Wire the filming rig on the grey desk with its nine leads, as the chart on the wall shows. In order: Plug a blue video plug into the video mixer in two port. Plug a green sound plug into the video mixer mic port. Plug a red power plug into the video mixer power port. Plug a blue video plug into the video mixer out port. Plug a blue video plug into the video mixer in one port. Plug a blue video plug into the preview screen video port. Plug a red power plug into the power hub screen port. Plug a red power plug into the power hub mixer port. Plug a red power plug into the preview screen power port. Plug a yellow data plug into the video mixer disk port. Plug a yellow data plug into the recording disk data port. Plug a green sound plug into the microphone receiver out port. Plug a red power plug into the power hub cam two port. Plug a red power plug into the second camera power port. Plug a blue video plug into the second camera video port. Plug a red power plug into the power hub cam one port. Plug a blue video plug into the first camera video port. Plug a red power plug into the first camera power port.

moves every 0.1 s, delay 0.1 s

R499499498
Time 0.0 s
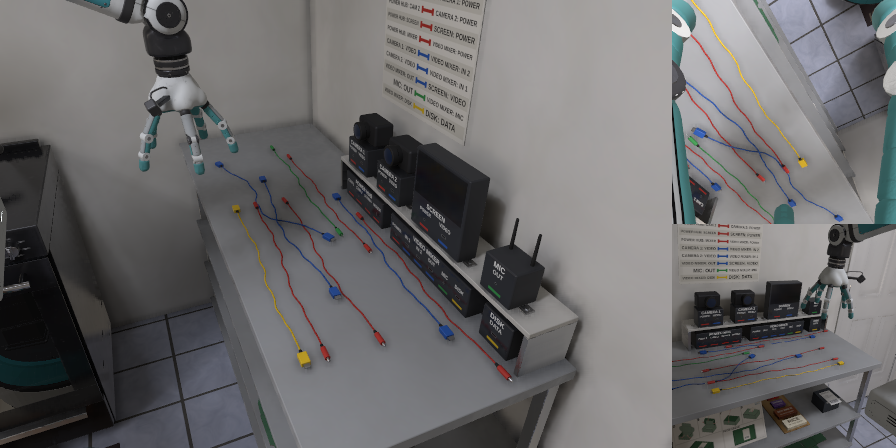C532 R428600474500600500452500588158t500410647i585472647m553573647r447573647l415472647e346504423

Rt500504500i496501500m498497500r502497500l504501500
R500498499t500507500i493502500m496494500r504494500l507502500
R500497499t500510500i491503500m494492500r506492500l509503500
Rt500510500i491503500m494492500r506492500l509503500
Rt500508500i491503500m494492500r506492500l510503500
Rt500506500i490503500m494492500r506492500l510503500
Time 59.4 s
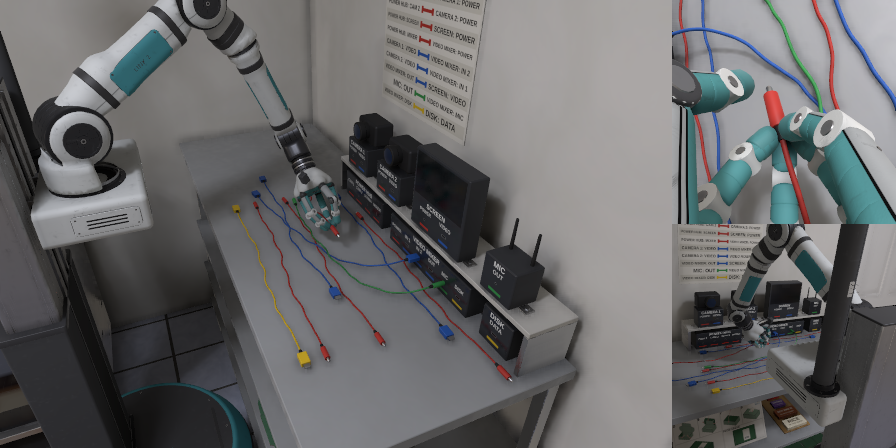C532 R495672520540574447456567560030t500456647i507498646m507511649r493510648l489498648e430539519

hold
R500499499
hold
hold
R500499499500499500500 B500495500
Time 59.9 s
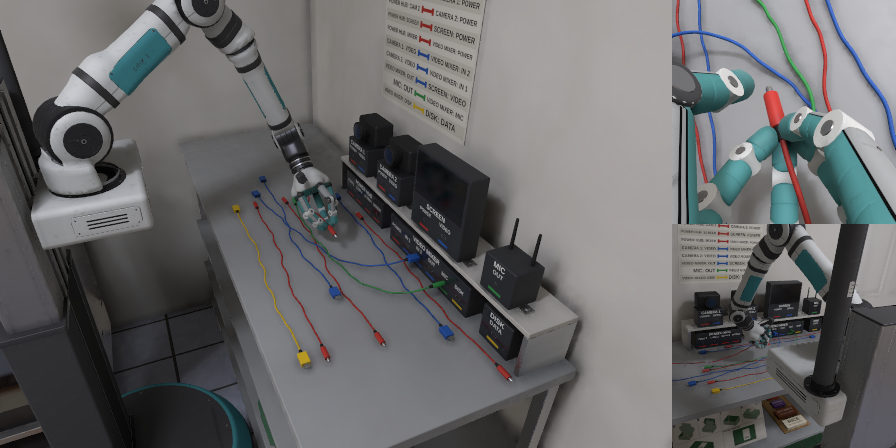C532 R495672520540574446456567560030t500456647i507498646m507511649r493510648l489498648e429538519

B500486500
B500475500
R500499496 B500465500
B500457500
B500450499
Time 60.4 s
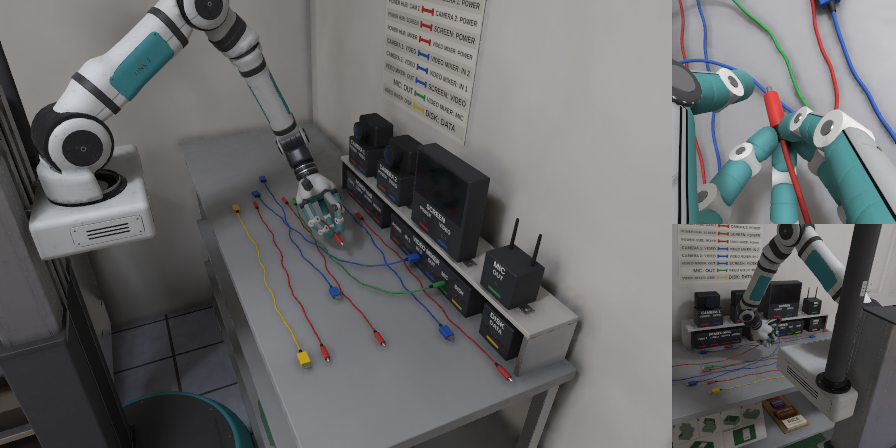C532 R500672509540574446455567559030t500456647i507498646m507511649r493510648l489498648e433538510

B500444499
B500439500
B500435500
B499433500
B499433499
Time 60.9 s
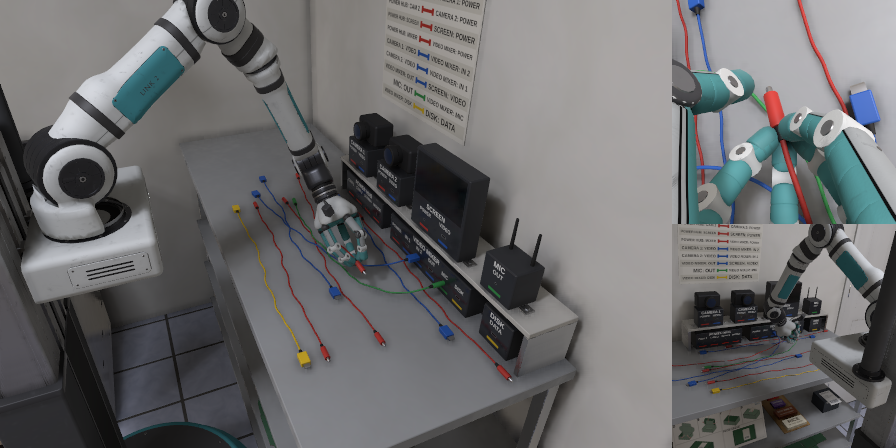C532 R513672478540574446456567559030t500456647i507498646m507511649r493510648l489498648e446538481

B500435499
B500438500
B500442500
B500448500
B500455500
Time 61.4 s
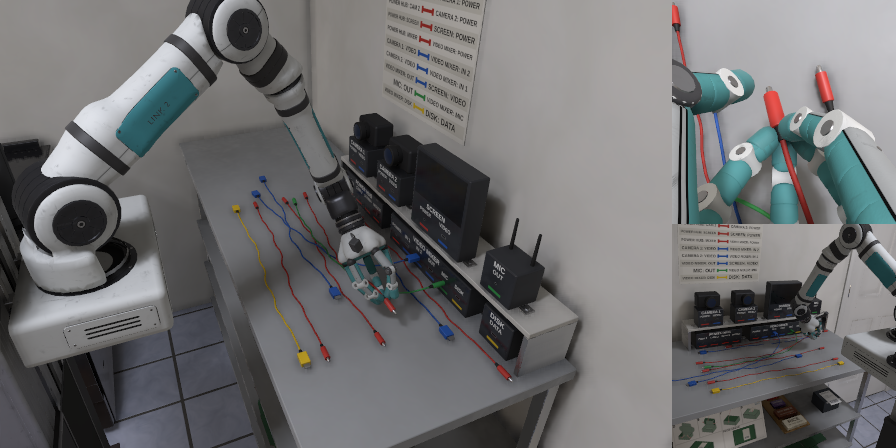C532 R526672446540574446456567560030t500456647i507498646m507511649r493510648l489498648e459538448

B500464499
B500473499
B500483500
B500493500
hold
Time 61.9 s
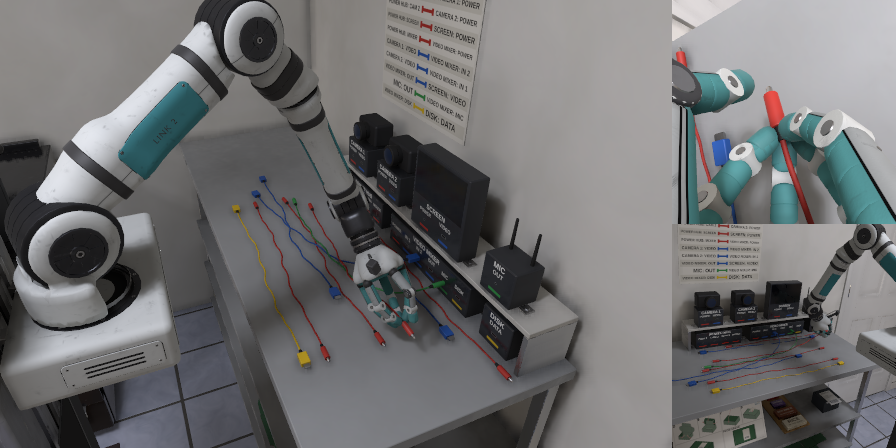C532 R533672431540574447456567560030t500456647i507498646m507511649r493510648l489498648e467538431

hold
hold
hold
hold
hold
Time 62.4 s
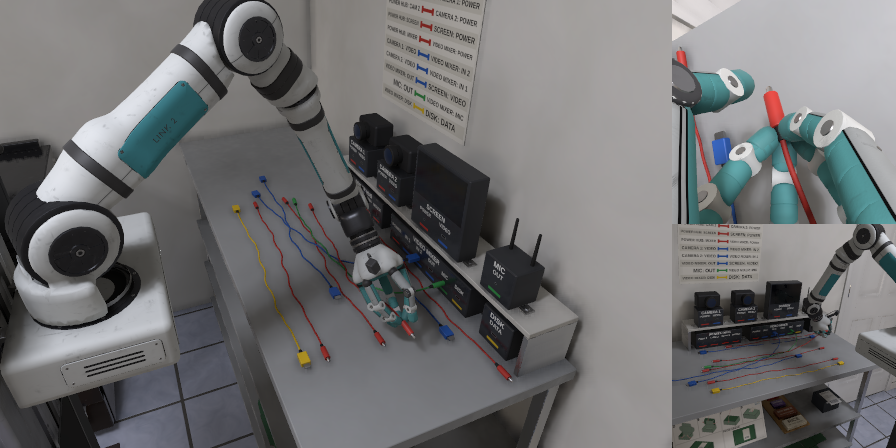C532 R532672432540574446456567560030t500456647i507498646m507511649r493510648l489498648e467538431

hold
R494497508498493499500
R490494516496486498500
R487494520496483498500
R487495521496483498500
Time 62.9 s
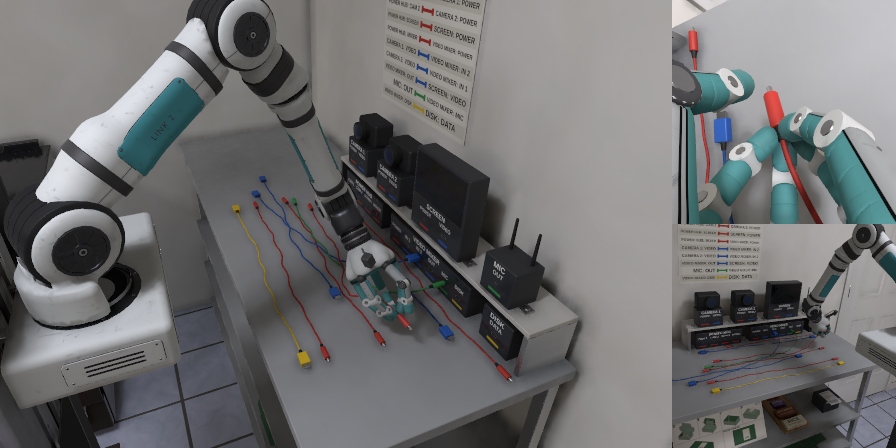C532 R530670437549571450449570550030t500456647i507498646m507511649r493510648l489498648e464537433

R487496522497483498500
R487496523497483498500
R487496524497483498500
R487497525498483498500
R487498526498483498500
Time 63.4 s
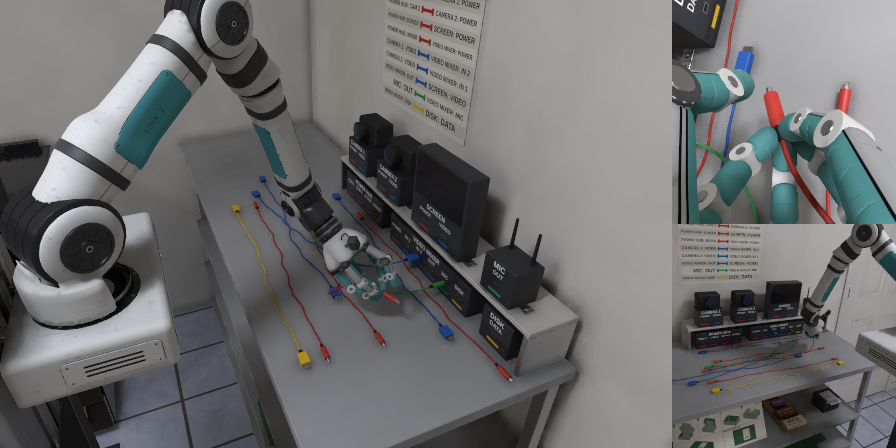C532 R523669451566566464439575527030t500456647i507498646m507511649r493510648l489498648e456535438

R487499527498483497500
R487500528499483498500
R487500530500482498500
R488500531500482498500
R488502532500483498500
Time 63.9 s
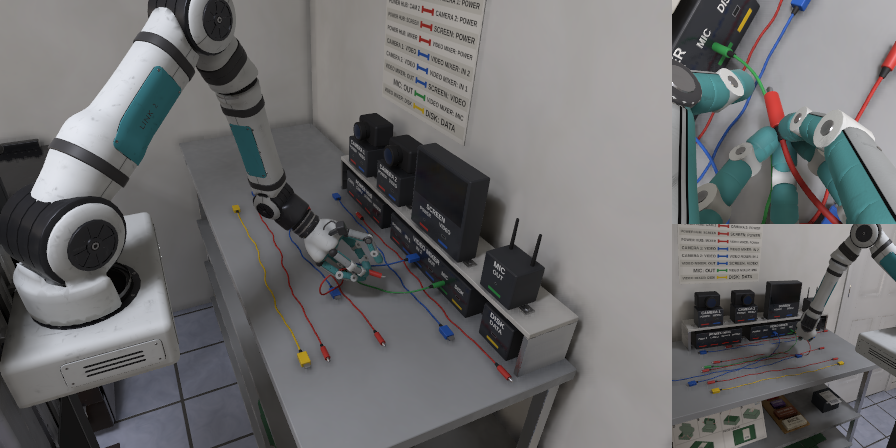C532 R516669468577562487438578504030t500456647i507498646m507511649r493510648l489498648e448534443

R490503534501483498500
R491503535501482498500
R493504536502482498500
R495506537502483498500
R499508538503483498500
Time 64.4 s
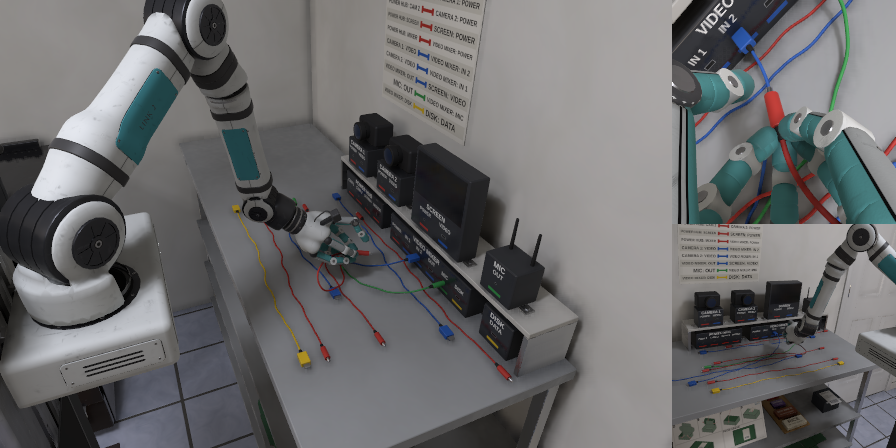C532 R510671488579559513442580485030t500456647i507498646m507511649r493510648l489498648e445537448

R504510539503483498500
R511514538504484497500
R519516536505487497500
R528518531505494497500
R533518524505500497500
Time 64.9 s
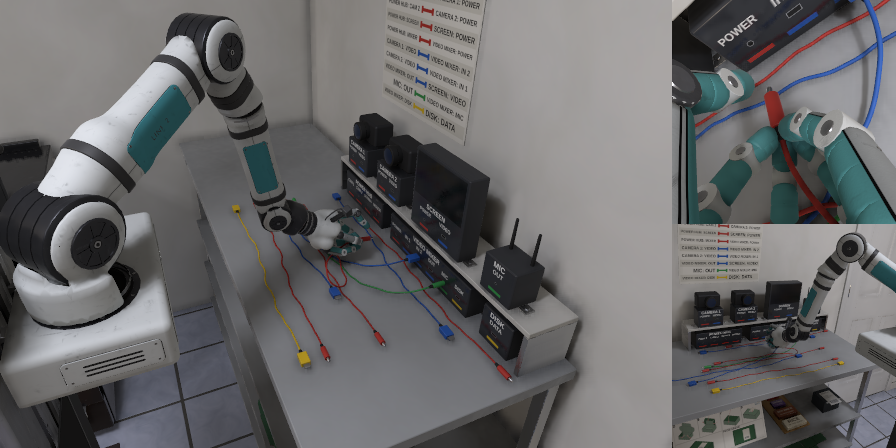C532 R515679511575554538451584476030t500456647i507498646m507511649r493510648l489498648e449548453

R527511514
R518502506
R510498501
hold
hold
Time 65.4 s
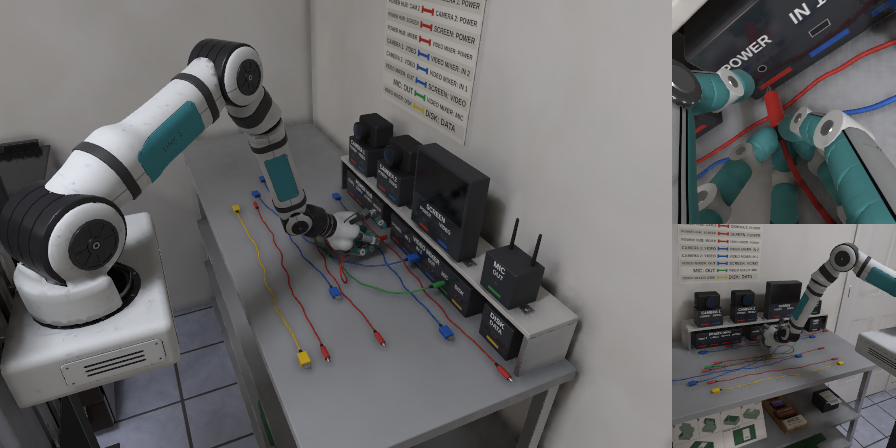C532 R526683517576551539453586479030t500456647i507498646m507511649r493510648l489498648e455558456

hold
R505499502501501498500
R510499504502501497500
R509499503
R506498501
R504498500
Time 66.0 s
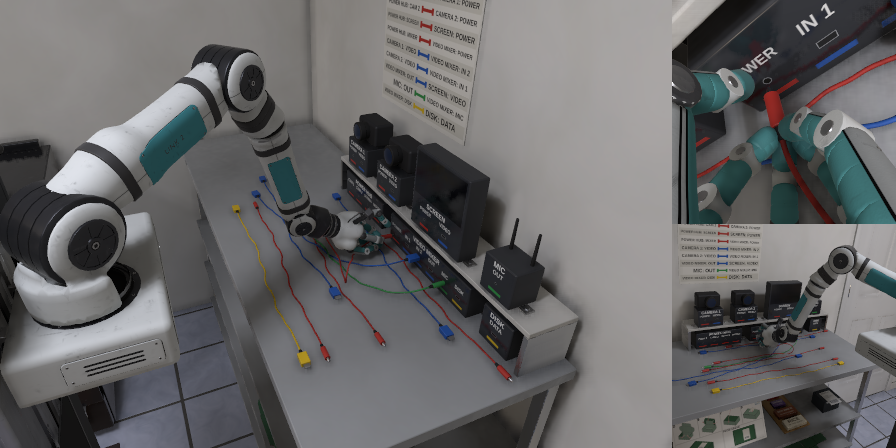C532 R529683519578549539455587481030t500456647i507498646m507511649r493510648l489498648e456561456

R504498500
R504499500
R505498501
R506498502
R508497502
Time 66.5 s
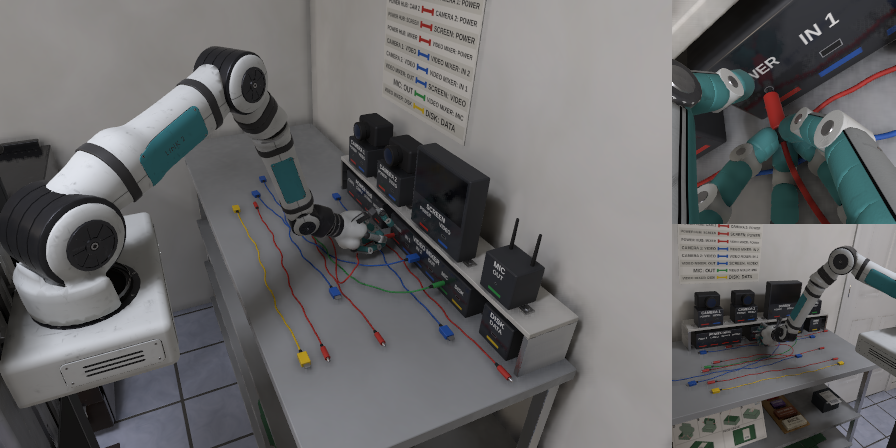C532 R531683520578549539455587481030t500456647i507499645m507511649r493511649l489499648e457561456

R509496503i495498498
R510496504i493497498
R511496504i491496497
R512496504
R505498501
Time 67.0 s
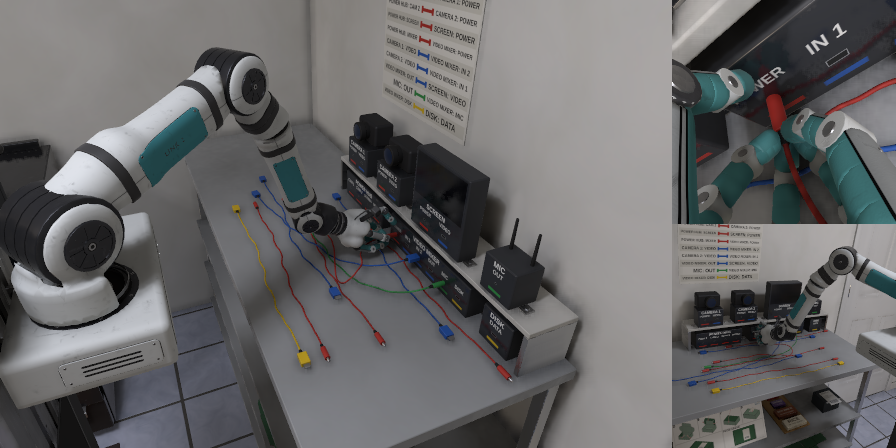C532 R533682521578549539454587481032t500456647i507501645m507512649r494512649l489501647e458562455

R500498500i493496497
R497499499
R496499498
R497498498i492499496l513503493
R498498498
